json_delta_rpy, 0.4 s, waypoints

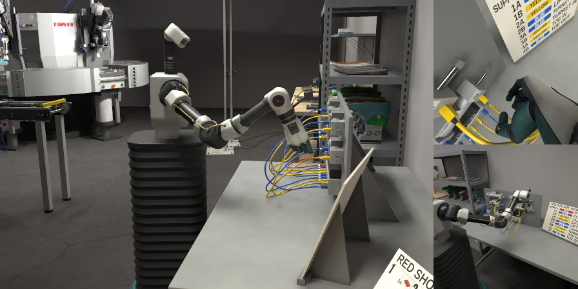R 557 -546 253, 48 56 -67, 13 -80 -58, 13, tips 17 28 106, 17 67 108, 6 43 74, -10 40 66, -21 39 60. Base. Camera 205 -2210 651, 0 97 -22, 100 -1 -1

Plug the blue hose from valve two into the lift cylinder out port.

{"arm": {"position": {"x": 25.1, "y": 0.6, "z": -27.2}, "rotation": {"roll": 12.7, "pitch": 4.2, "yaw": -15.4}, "thumb": {"thumb_x": -0.1, "thumb_y": -0.1, "thumb_z": 0.0}, "middle": {"middle_x": -0.7, "middle_y": 0.2, "middle_z": 0.0}, "ring": {"ring_x": 0.0, "ring_y": -0.1, "ring_z": 0.0}, "little": {"little_x": 0.2, "little_y": 0.0, "little_z": 0.1}}, "base": {"forward": 0.1, "left": 0.0, "turn_left": 0.0}}
